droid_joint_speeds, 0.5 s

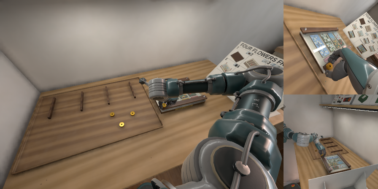R joints 88 88 -104 134 51 -103 130, 349 -393 66, -1 1 -100, 11 -99 -1, 31, tips 15 24 124, 24 70 126, 6 70 125, -10 40 66, -21 39 60. Torso joints 636. Base. Head -38 46. Camera 117 -54 559, 55 -42 -72, -61 -79 0

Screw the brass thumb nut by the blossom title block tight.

[-0.07, 0.72, 0.06, 0.06, -0.08, 1.53, -2.19, 0.68, 0.000, 0.000, 0.000, 0.000, 0.000, 0.000, 0.000, 0.000, 0.000, 0.000, 0.000, 0.000, 0.000, 0.000, 0.000, -0.007, 0.000, 0.000, 0.000, 0.00, 0.00]
